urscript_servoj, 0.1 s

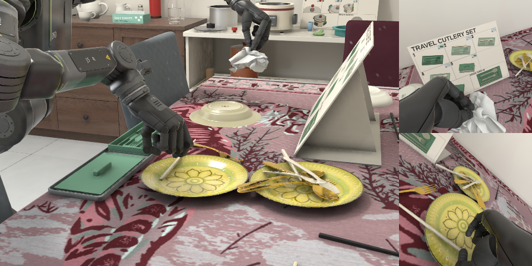R joints 58 71 -77 139 28 -84 92, 377 -279 796, 0 0 -100, 94 -34 0, 14, tips 17 25 107, 17 65 108, 6 43 74, -10 40 66, -21 39 60. L joints 104 49 -98 91 102 -45 29, 579 153 954, -13 -40 -91, -95 31 0, 0, tips 15 -41 125, 24 -50 126, 3 -46 125, -10 -43 56, -22 -42 51. Torso joints 227. Base. Camera 479 -1302 1197, -3 95 -32, 100 3 -1
servoj([1.0201, 1.2426, -1.3402, 2.4225, 0.4868, -1.4642, 1.5978]) # right
rq_move(218) # right
set_thumb([0.017, 0.025, 0.107]) # right
set_index([0.017, 0.065, 0.108]) # right
set_middle([0.006, 0.043, 0.074]) # right
set_ring([-0.010, 0.040, 0.066]) # right
set_little([-0.021, 0.039, 0.060]) # right
servoj([1.8229, 0.8631, -1.7180, 1.5823, 1.7772, -0.7784, 0.5000]) # left
rq_move(255) # left
set_thumb([0.015, -0.041, 0.125]) # left
set_index([0.024, -0.050, 0.126]) # left
set_middle([0.003, -0.046, 0.125]) # left
set_ring([-0.010, -0.043, 0.056]) # left
set_little([-0.022, -0.042, 0.051]) # left
set_torso([0.227])
set_base([0.000, 0.000, 0.0000])

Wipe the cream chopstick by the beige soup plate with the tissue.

servoj([0.9815, 1.2763, -1.3572, 2.4187, 0.4426, -1.4149, 1.6098]) # right
rq_move(227) # right
set_thumb([0.018, 0.029, 0.107]) # right
set_index([0.017, 0.063, 0.108]) # right
set_ring([-0.010, 0.040, 0.065]) # right
set_little([-0.020, 0.039, 0.060]) # right
set_thumb([0.017, -0.060, 0.117]) # left
set_index([0.021, -0.041, 0.122]) # left
set_middle([0.005, -0.039, 0.121]) # left
set_ring([-0.010, -0.042, 0.056]) # left
set_little([-0.021, -0.042, 0.050]) # left
set_base([0.000, 0.000, 0.0001])
